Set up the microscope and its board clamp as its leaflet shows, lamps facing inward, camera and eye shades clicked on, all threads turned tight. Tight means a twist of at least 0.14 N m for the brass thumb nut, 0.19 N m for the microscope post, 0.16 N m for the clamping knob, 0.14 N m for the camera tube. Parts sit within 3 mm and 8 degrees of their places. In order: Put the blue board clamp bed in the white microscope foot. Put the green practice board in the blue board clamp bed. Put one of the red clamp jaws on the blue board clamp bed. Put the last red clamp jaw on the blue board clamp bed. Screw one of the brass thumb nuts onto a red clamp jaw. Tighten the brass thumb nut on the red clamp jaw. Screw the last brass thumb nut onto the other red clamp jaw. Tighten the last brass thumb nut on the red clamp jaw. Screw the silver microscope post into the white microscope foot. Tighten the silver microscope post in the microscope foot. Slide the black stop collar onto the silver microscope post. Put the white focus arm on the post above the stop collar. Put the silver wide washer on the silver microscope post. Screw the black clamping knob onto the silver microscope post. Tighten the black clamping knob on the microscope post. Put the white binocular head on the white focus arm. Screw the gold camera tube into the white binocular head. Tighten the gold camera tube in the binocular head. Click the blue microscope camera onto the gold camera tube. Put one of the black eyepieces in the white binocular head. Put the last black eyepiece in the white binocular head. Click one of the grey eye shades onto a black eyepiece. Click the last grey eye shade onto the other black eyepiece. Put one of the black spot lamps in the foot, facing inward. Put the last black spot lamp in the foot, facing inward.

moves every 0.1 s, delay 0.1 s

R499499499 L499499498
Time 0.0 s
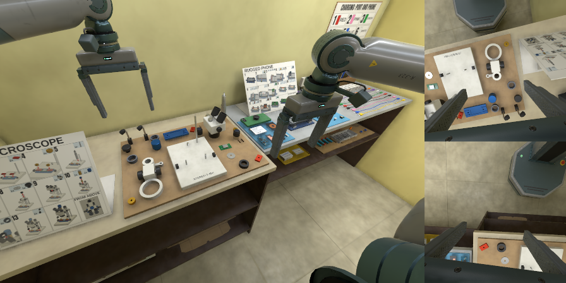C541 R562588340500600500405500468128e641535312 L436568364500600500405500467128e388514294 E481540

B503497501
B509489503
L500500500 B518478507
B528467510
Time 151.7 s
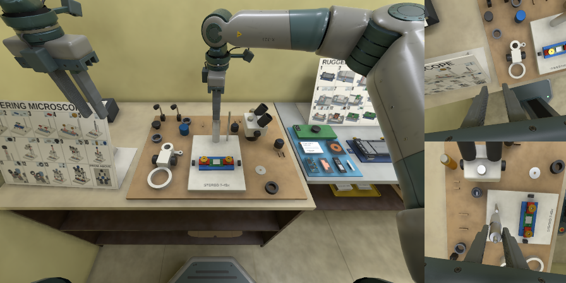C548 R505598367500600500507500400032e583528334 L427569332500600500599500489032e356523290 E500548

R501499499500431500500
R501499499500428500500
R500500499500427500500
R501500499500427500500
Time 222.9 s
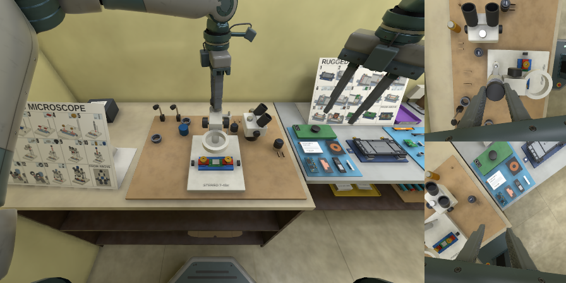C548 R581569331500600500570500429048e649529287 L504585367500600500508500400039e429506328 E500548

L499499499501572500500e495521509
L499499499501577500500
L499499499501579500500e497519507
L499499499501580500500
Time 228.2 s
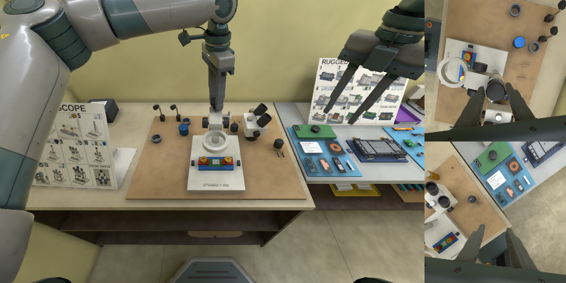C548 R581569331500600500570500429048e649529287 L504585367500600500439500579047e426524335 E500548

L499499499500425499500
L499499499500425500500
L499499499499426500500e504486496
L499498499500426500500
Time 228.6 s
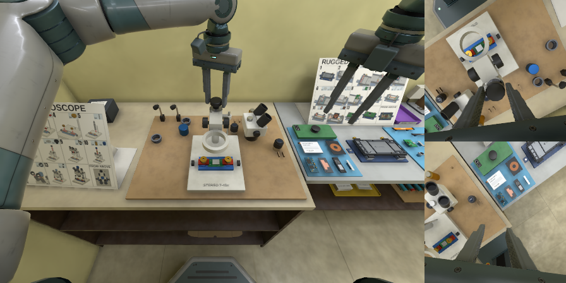C548 R581569331500600500570500429048e649529287 L504585367500600500402500520047e426519333 E500548

L499499499500426499500
L499498499500426499500e504485495
L499499499500425499500
L499499499500425500500
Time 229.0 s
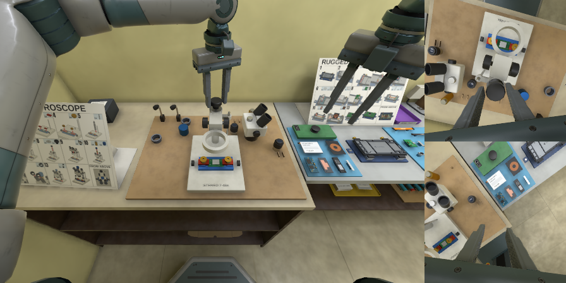C548 R581569331500600500570500429048e649529287 L504585367500600500423500436047e427514331 E500548

L499499499500425500500e506484494
L499499499500426500500
L499499499500429499500
L499499499500448499500e505488495
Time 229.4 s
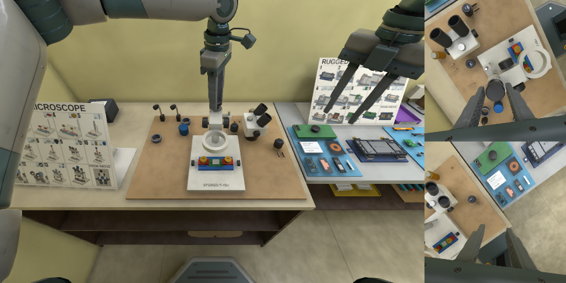C548 R581569331500600500570500429048e649529287 L504585367500600500483500401047e428509329 E500548

hold
L499499499500488500500
L499499499500496500500
L499499499
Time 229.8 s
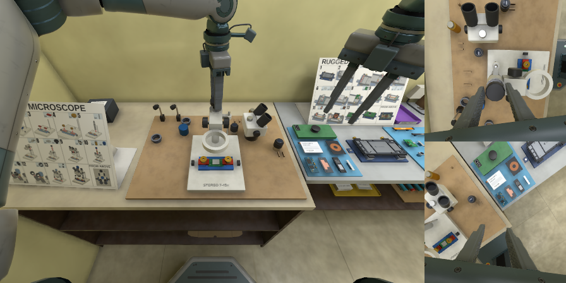C548 R581569331500600500570500429048e649529287 L504585368500600500519500402047e429506328 E500548

hold
L498499498500500500480
hold
hold
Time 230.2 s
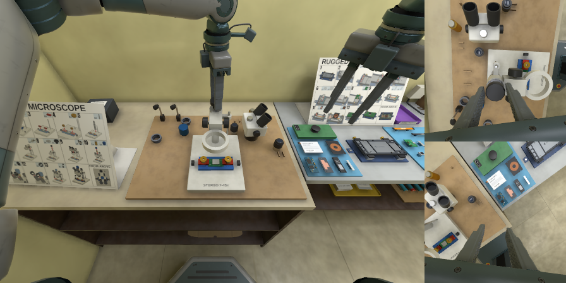C548 R581569331500600500570500429048e649529287 L504585367500600500519500402040e429506328 E500548

hold
L499499499500504500500
L499499499500524500500
L499499499500547500500
L499499499500566500500e496519508
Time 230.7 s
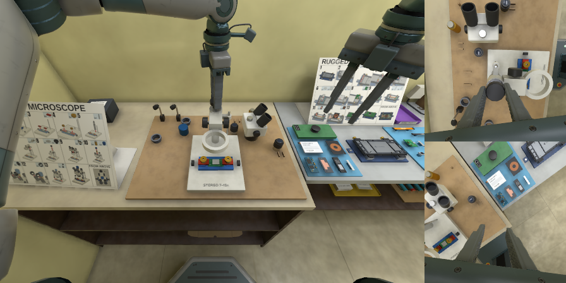C548 R581569331500600500570500429048e649529287 L504585367500600500500500400040e428508329 E500548

L499499499501575500500
L499499499501579500500
L499499499501580500500e497519507
L499499499500580500500
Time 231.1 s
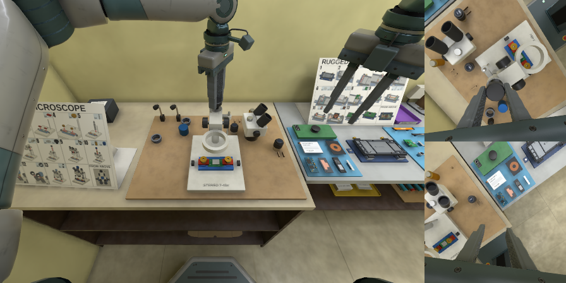C548 R581569331500600500570500429048e649529287 L504585367500600500427500432040e427514332 E500548

L499499499500580500500
L499499499500580500500e499518506
L499499499500580499500
L499499499500580499500
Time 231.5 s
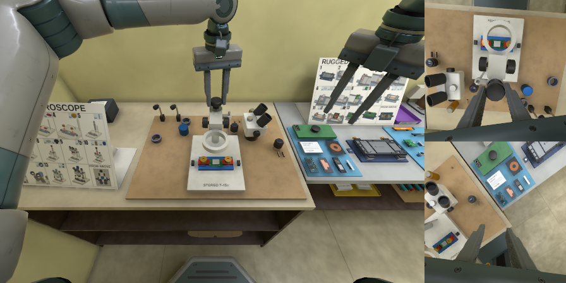C548 R581569331500600500570500429048e649529287 L504585367500600500401500511040e426519333 E500548

L499499499500580499500e500516505
L499499499500580499500
L499499499500580499500
L500499499500580499500e501514504
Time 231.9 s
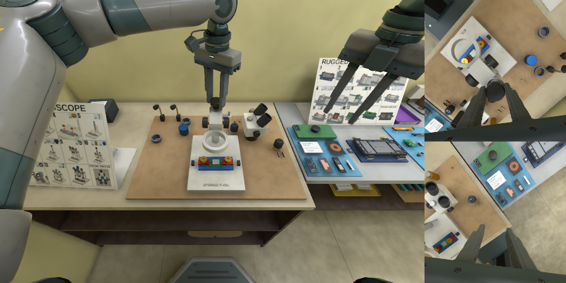C548 R581569331500600500570500429048e649529287 L504585367500600500435500576040e425524335 E500548

L500499499500580499500
L500499498500580500500
L500499498500580500500e501513503
L499499498500580500500
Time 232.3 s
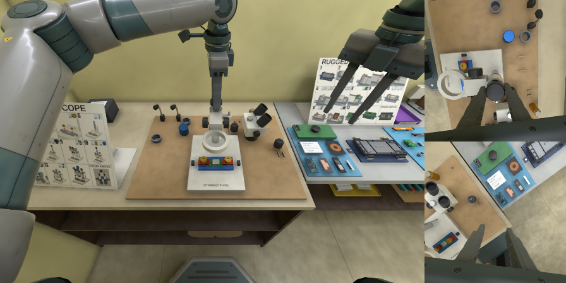C548 R581569331500600500570500429048e649529287 L504586367500600500515500599040e426528336 E500548

L499499498500580500500
L499499498500580500500e503511503
L499499498500580500500
L499499498500580500500
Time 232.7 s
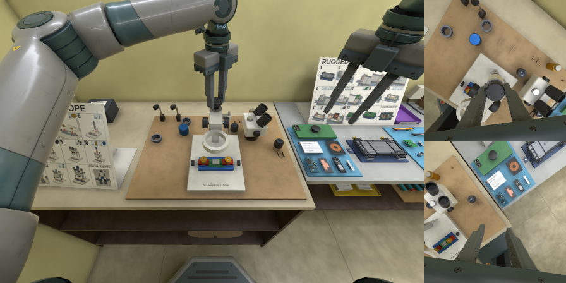C548 R581569331500600500570500429048e649529287 L504586367500600500585500553040e426531336 E500548

L499499498500580500500e502509502
L499499498500580500500
L499499498500580500500
L499499498500580500500e503508502
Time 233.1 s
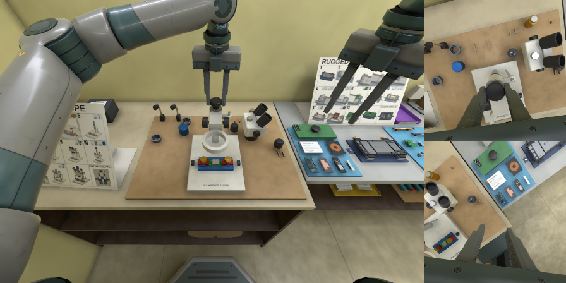C548 R581569331500600500570500429048e649529287 L504586367500600500595500470040e426534337 E500548

L499499498500576500500
L499499498500556500500
L499499498500533500500
hold
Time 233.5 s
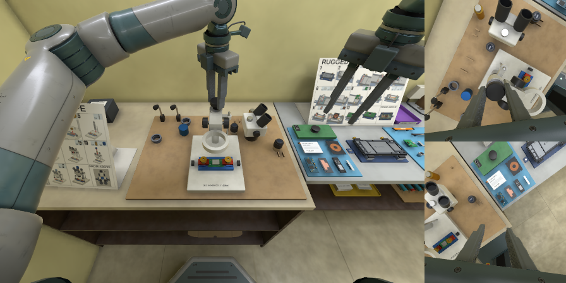C548 R581569331500600500570500429048e649529287 L504586367500600500550500413040e426536337 E500548

hold
hold
hold
L499499498500500500510
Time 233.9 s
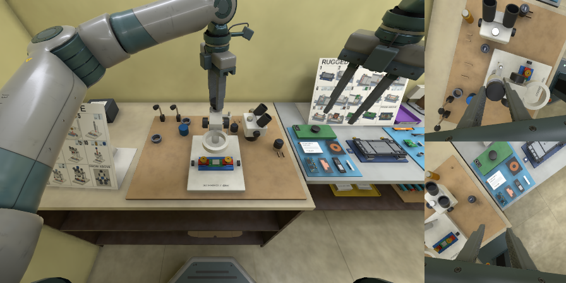C548 R581569331500600500570500429048e649529287 L504586367500600500543500410040e426536337 E500548

L499499498500496500507
L499499499500478500500
L498499499500456500500e500496499
L499499500500438500500
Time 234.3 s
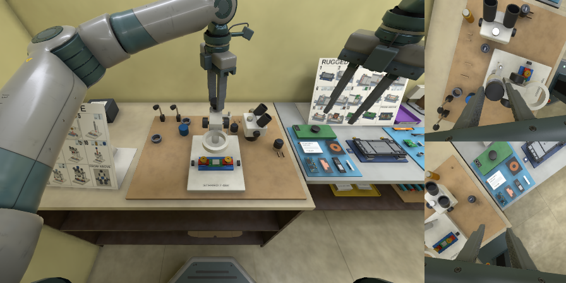C548 R581569331500600500570500429048e649529287 L504586367500600500558500419047e426536337 E500548

L499499499500429500500
L499499499500427500500e501493499
L499499499500426500500
L499499499500426500500
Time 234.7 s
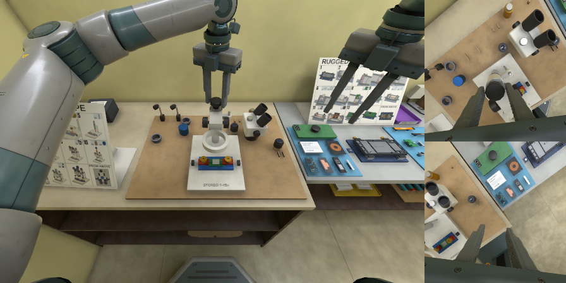C548 R581569331500600500570500429048e649529287 L504586367500600500598500482047e426533337 E500548

L498499499500425500500e499492498
L499499499500425500500
L499498499500425500500
L499499498500426500500e500491498
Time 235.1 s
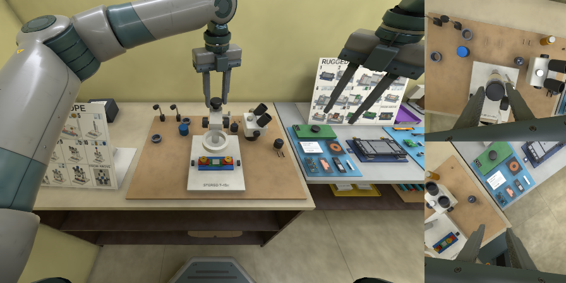C548 R581569331500600500570500429048e649529287 L504585367500600500587500550047e426531336 E500548

L499499498500426500500
L499499499500426500500
L499499499500426500500e502490498
L499499499500426500500
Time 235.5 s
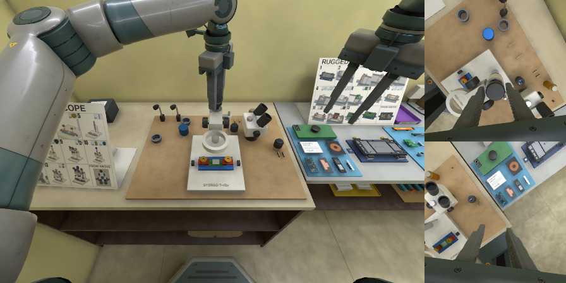C548 R581569331500600500570500429048e649529287 L504586367500600500525500597047e425528336 E500548

L499499499500425500500
L499499499500425500500e501489497
L499499499500425500500
L499499499500426499500
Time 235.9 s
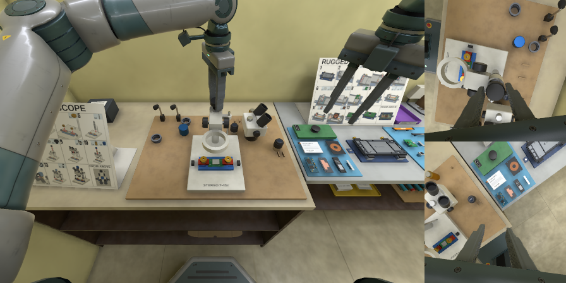C548 R581569331500600500570500429048e649529287 L504586367500600500447500585047e426524335 E500548

L499498499500426499500e502488497
L499499499500426499500
L499499499500425500500
L499499498500425500500e504486496
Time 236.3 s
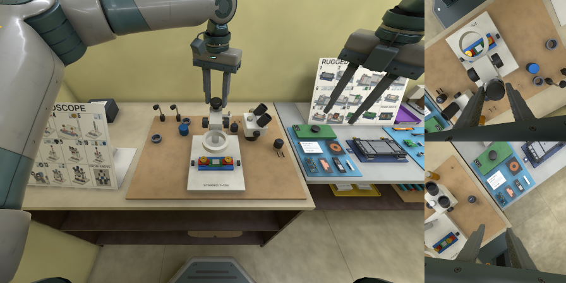C548 R581569331500600500570500429048e649529287 L504586367500600500402500521047e426520333 E500548

L499499499500425500500
L499499499500426499500e504484495
L499498499500426499500
L498499499500426499500
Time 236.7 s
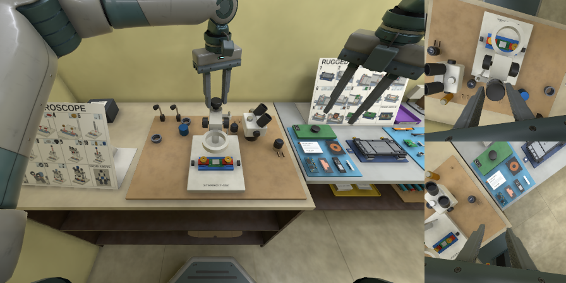C548 R581569331500600500570500429048e649529287 L504586367500600500423500436047e426515332 E500548

L499498499500426499500e505484494
L499499499499425500500
L499498499500429500500
L499499499500448500500
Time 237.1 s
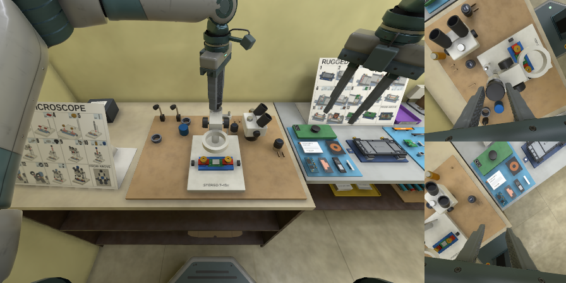C548 R581569331500600500570500429048e649529287 L504586367500600500482500402047e428510330 E500548

L499499498500470500500
hold
hold
hold
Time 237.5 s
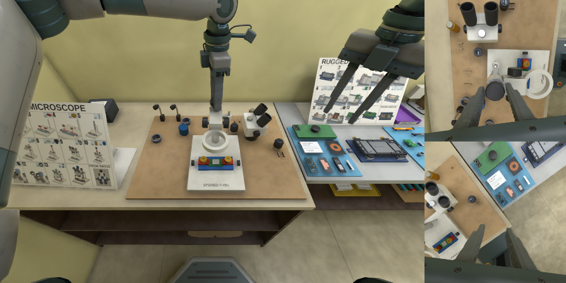C548 R581569331500600500570500429048e649529287 L504586367500600500518500402047e428508329 E500548

hold
L499499499500500499480
hold
hold
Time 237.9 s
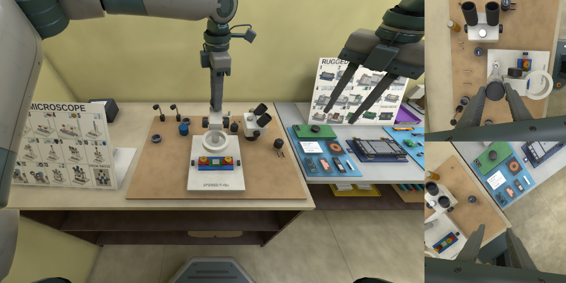C548 R581569331500600500570500429048e649529287 L504586367500600500518500402039e428508329 E500548

hold
L499499499501504500500
L499499499501523500500e501504502
L499499499501545500500
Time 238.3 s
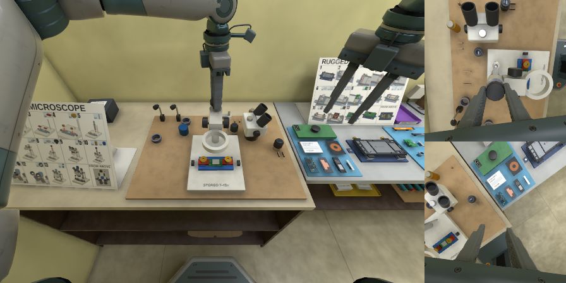C548 R581569331500600500570500429048e649529287 L504586367500600500507500400039e428508329 E500548

L499499499501563500500
L499499499501571500500e496518507
L499499499501574499500
L499499499501575499500
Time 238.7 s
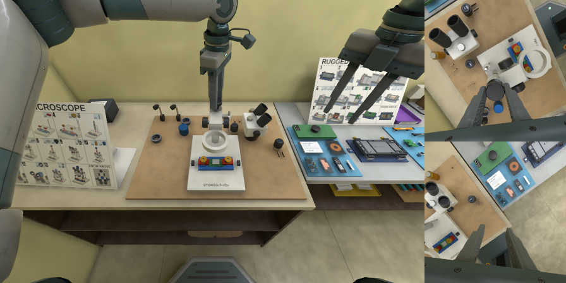C548 R581569331500600500570500429048e649529287 L504586367500600500438500422039e427513331 E500548

L499499499501576499500e497519507
L499499499500576499500
L499499499500576499500
L499499499500576499500e499516505
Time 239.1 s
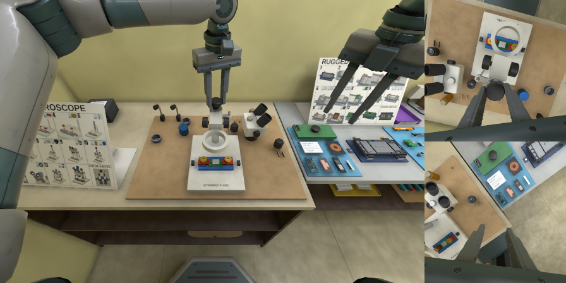C548 R581569331500600500570500429048e649529287 L504586367500600500402500482039e426519333 E500548

L499499499500576499500
L499499499500576499500
L499499499500576499500e500515505
L499499499500576499500
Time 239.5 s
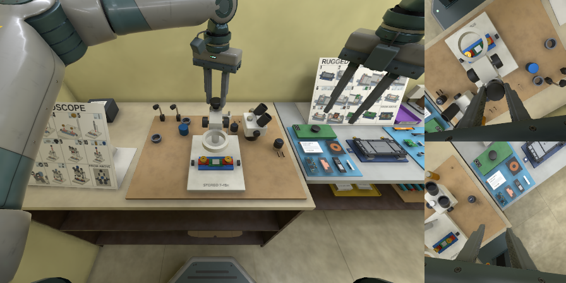C548 R581569331500600500570500429048e649529287 L504586367500600500420500559039e425523334 E500548

L499499499500576499500
L499499499500576499500e501514504
L499499499500576500500
L499499498500576500500
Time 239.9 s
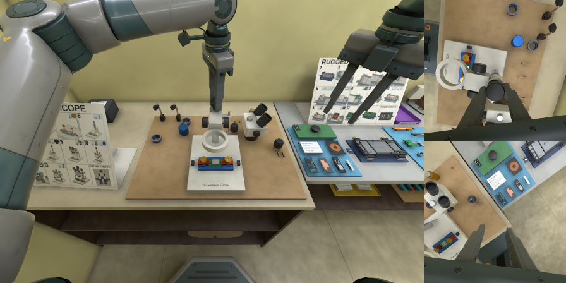C548 R581569331500600500570500429048e649529287 L504586367500600500488500599039e425527335 E500548

L499499498500576500500e502512503
L499499499500576500500
L499499499500576500500
L499499499500576500500e504510503
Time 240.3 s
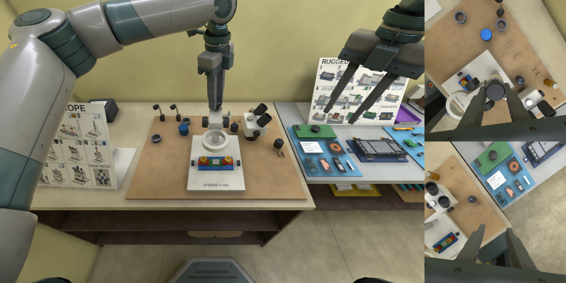C548 R581569331500600500570500429048e649529287 L504586367500600500564500576039e425530336 E500548

L499499499500577500500
L499499499500577500500
L499499498500577500500e503508502
L499499499500574500500
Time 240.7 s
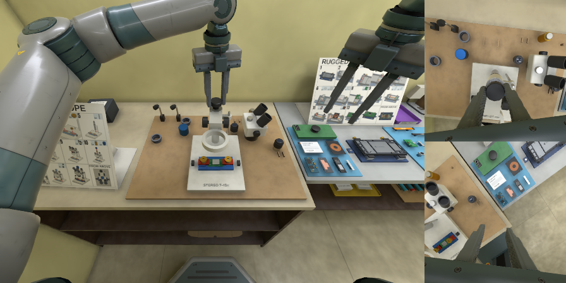C548 R581569331500600500570500429048e649529287 L504586367500600500600500495039e426533337 E500548

L499499499500562500500
L499499499500548500500
L499499499500537500500
L499499498501530500500
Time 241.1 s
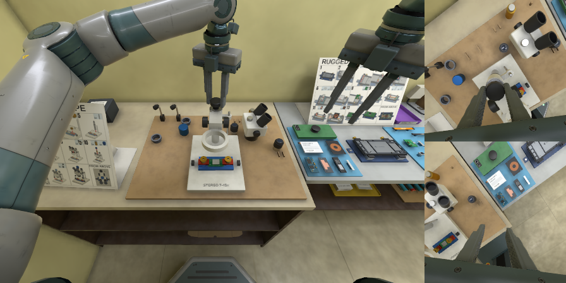C548 R581569331500600500570500429048e649529287 L504586367500600500586500449039e426535337 E500548

L499499498501524500500
L499499498501518500500
L499499499500514500500
L499499499500511500500e501500500
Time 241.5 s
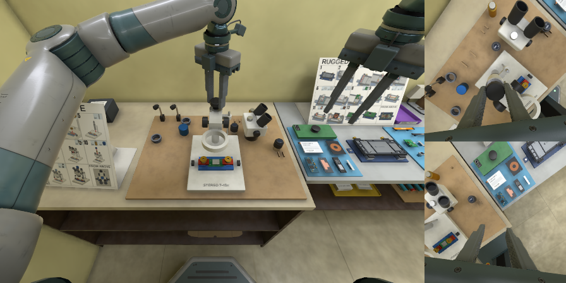C548 R581569331500600500570500429048e649529287 L504586367500600500573500431039e426536337 E500548

L499499499501511500500
L499499499501510500500
L499499499501508500500
hold
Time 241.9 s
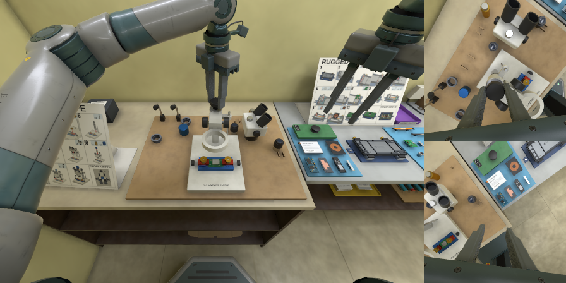C548 R581569331500600500570500429048e649529287 L504586367500600500566500425039e426536337 E500548

hold
hold
hold
R492499508500489500540 L499499499500501500510
R484499517500477500540e486492517 L499497499500500500509
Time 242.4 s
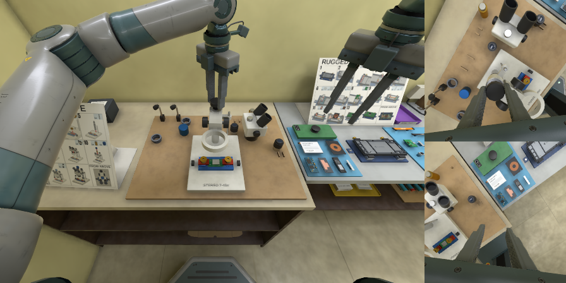C548 R581569332500600500573500432074e648529288 L504586367500600500565499424049e426536337 E500548

R477499526500466500540e480488524 L498487499
R473499531500461500529e476488528 L495476498500498500500
R472499532501459500500 L484466492501495500500e488473493
R471499532501458500500e473492530 L471464485501490500500e473466488
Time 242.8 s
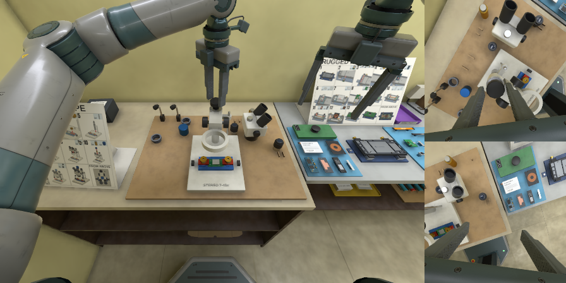C548 R573569341500600500595500467117e642526295 L502579366500600500567500426048e426532336 E500548

R471500531501458500500e472490528 L456469478500487500500e456470484
R470500531501458500500e471492528 L446477474500485500500e447480482
R471502532501458500500e471498529 L439483471499484500500e441490480
R471505533501458500500e470504530 L437487470499483500500e439491477
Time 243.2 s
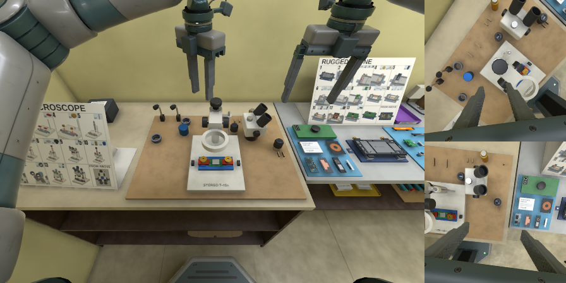C548 R565569350500600500600500507117e633523304 L489572360500600501577500436048e411524331 E500548

R473508532501458500500e470508530 L437489470499483500500e438485471
R473511531501458500500e470510529 L436491469499484500500e439485467
R474513530501458500500e471511528 L436493469500484500500e440491465
R474516529501457500500 L436495468499484500500e442499465
